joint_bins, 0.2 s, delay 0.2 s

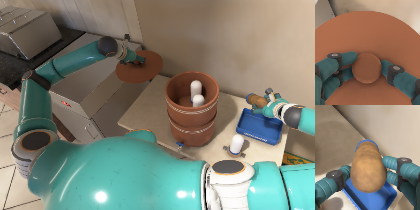R joints 61 105 -78 121 19 -16 146, 495 -400 279, 77 19 -61, 46 -83 33, 40, tips 0 -29 145, 12 27 146, -12 30 147. L joints 84 61 -54 110 -122 78 -33, 591 156 412, 66 -11 -74, -17 -99 -1, 27, tips 0 23 145, 12 -21 145, -12 -22 146. Torso joints 472. Base. Camera -101 -178 932, 61 25 -75, 22 -96 -14

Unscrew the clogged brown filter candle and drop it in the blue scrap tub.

82 116 171 119 111 130 141 50 128 128 128 128 128 128 128 128 128 126 127 127 127 127 127 128 25 128 128 128 128 128 128 128 128 128 129 128 128 128
